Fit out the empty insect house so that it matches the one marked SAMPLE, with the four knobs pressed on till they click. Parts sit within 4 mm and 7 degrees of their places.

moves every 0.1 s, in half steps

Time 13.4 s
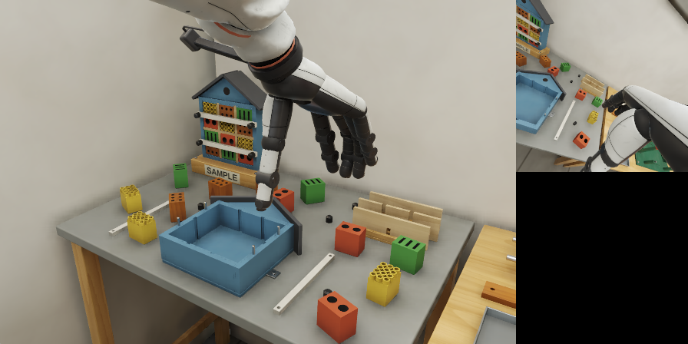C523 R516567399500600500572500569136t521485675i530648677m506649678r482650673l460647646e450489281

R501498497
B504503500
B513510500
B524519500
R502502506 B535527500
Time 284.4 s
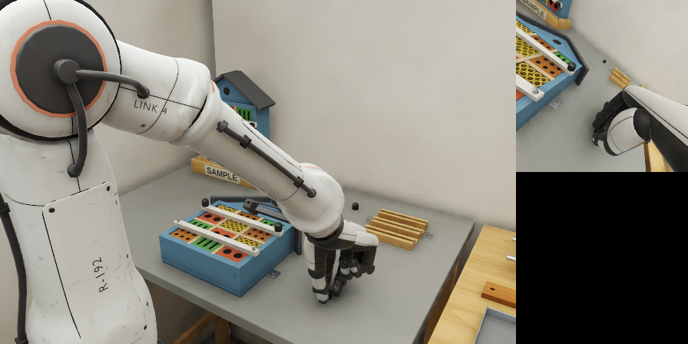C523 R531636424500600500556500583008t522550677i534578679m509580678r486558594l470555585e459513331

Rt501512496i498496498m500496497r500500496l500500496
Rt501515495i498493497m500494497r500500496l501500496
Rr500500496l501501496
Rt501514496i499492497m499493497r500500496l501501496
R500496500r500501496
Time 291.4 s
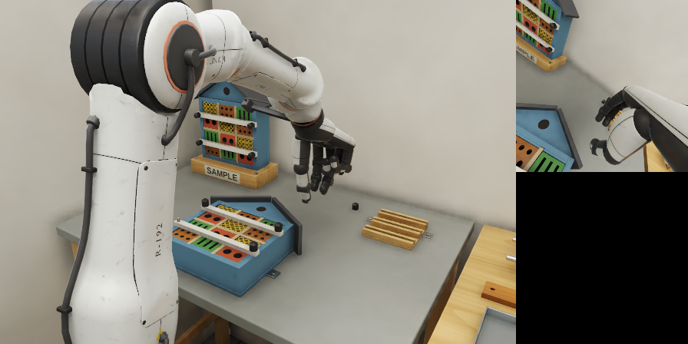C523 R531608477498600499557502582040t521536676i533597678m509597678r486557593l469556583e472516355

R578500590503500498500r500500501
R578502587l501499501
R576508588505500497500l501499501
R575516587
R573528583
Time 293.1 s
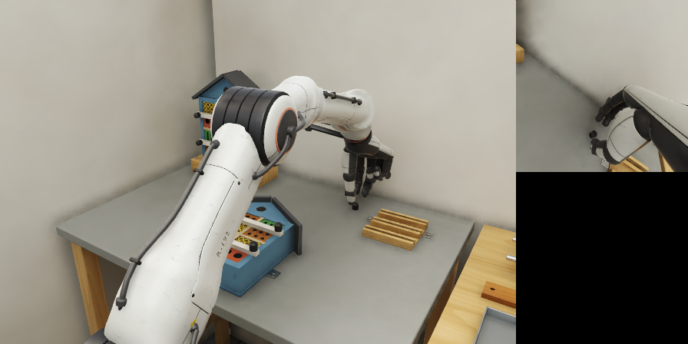C523 R563629514500600500556500583040t521536676i533597678m509597678r486557594l470555585e498546396

hold
hold
R499496496
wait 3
R501506497t500501501i500496500m500497500
R501516497502502499500t500503501i500494500m500495500
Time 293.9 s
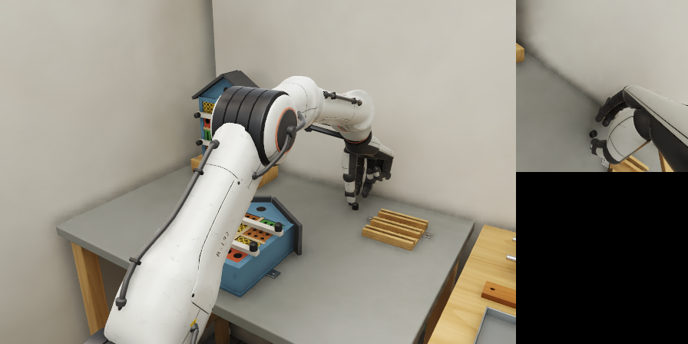C523 R563630514500600500556500583038t521536677i533595678m509596678r486557594l470555585e498546396

R501524497t500504500i500494500m500495500
R499524498t500506500i500494500m500495500
R499520498t500506500i500494500m500495500
R499512498i500494500m500495500
R501502497t500505500i500494500m500495500
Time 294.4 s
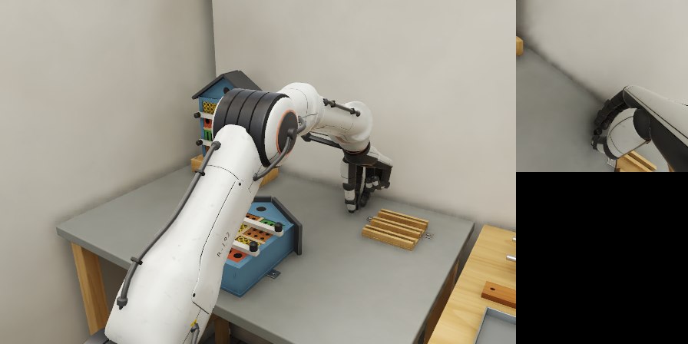C523 R563636514500600500556500583021t521544677i533585678m509588678r486557594l470555585e498547397

Rt500505500i500494500m500495500
Rt500506500i500494500m500495500
Rt500506500i500494500m500495500
Rt500506500i500493500m500495500
Rt500501499i500498499m500494500
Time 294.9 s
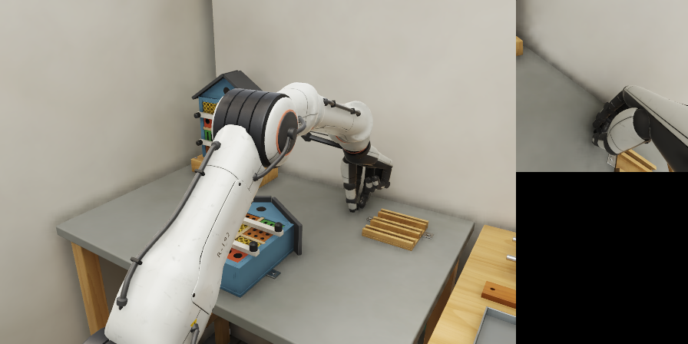C523 R563636514500600500556500583009t521549678i534578679m509580678r486557594l470555585e498547397

Rm500494500
Rt500507498i499494498m500499499
R499496496t501513497i499492498m500498498r500500497l500501497
R498480497t501518496i498491498m499497497r500500496l501500496
R498458497t502515496r500500496l501501496
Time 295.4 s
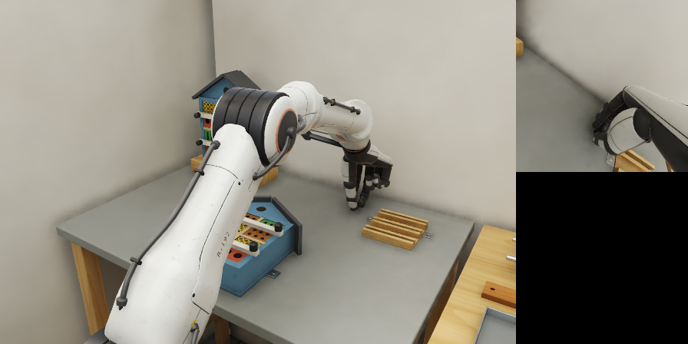C523 R563633514500600500556500583006t520551677i535577679m509579678r486557591l470556581e498546396

R488430493m499494497r500500496l501501496
R474414486t502512497i498491497m500494497r500500496
R449412474t502513496r500500496l500501497
R425422464t503515496i498490497m500493497r500501496l500501497
R405440456t503517495i497490496r500501496l500501497
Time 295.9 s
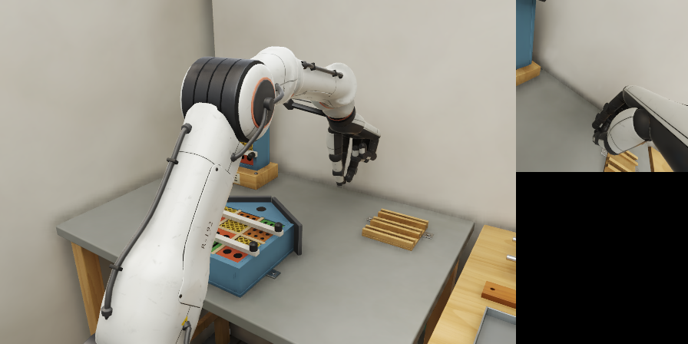C523 R552614510500600501556499583005t520551677i535576679m509579678r486557585l470558577e490534388

R397460451r500501496l500501497
R392478447i497490496m500493497r499501496l500501497
R389488447
R389496447497500502500
R389498447r500502499
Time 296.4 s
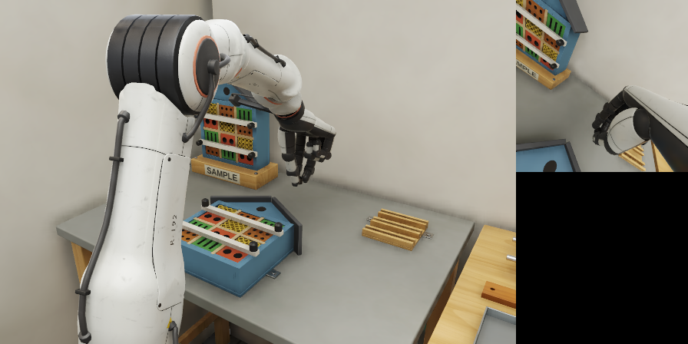C523 R520608495501600502557498582005t520551677i535576679m509579678r486558580l469559573e475520370

R389500447
R387500446
R388500445497500502500t504517495r499502499
R389500447
R387500446
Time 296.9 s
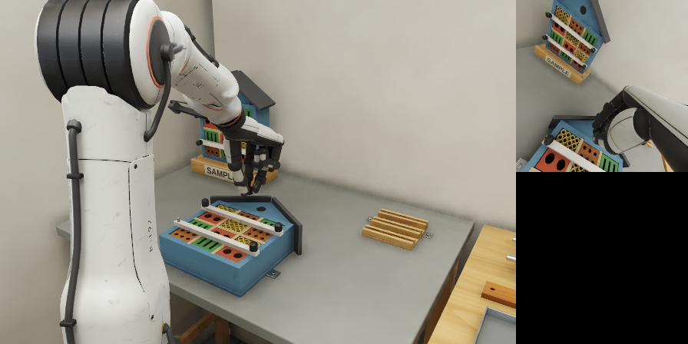C523 R489608481501600502557498582005t521551677i535576679m509579678r485561580l469559573e465515353

R387500446497500502500
R389502447
R393502449
R401504453
R415504461497500502500
